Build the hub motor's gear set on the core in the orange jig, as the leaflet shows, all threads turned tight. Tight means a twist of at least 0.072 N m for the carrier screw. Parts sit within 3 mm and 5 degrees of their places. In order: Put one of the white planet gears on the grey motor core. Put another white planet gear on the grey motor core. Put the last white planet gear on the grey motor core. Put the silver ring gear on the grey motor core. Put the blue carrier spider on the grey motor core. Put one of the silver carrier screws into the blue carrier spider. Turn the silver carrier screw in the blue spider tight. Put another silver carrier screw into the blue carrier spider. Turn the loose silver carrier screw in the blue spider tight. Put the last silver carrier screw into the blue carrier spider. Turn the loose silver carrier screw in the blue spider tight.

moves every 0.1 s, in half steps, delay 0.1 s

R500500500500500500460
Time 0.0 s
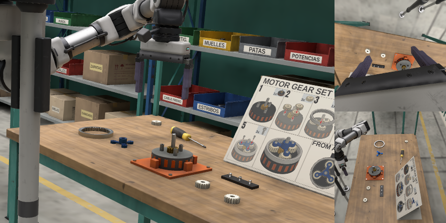C511 R503556579501600500408501538110e470518661

R508508499500500500460
R522524498500500500460
R546544497
R566566495500500500460
R580580492500500500472
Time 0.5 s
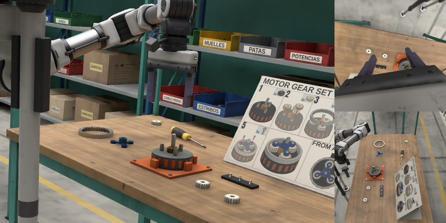C511 R510563579501600500408501538073e473521660

R586586492
R588586491
R588586493
R586588494500498498500
R586586492
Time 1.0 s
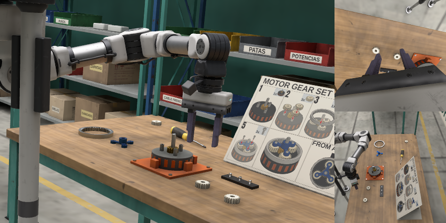C511 R533585577500600500408500538053e482533652

R580578492
R568568495
R552552496
R536534497
R520518499500500500500
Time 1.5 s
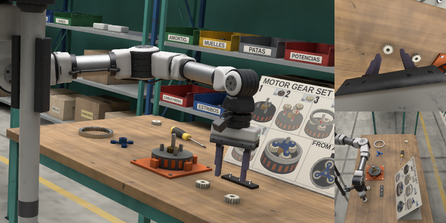C511 R550603576500600500407500537053e488544642

hold
R502500500
R502500500
hold
hold
R500508500
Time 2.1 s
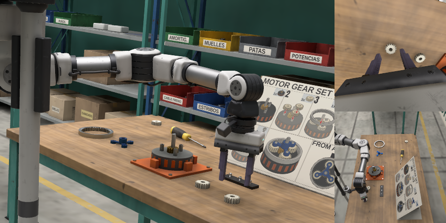C511 R552605576500600500407500537053e489546640

R500524500
R500540502
R500548502
R500544504
R500534502
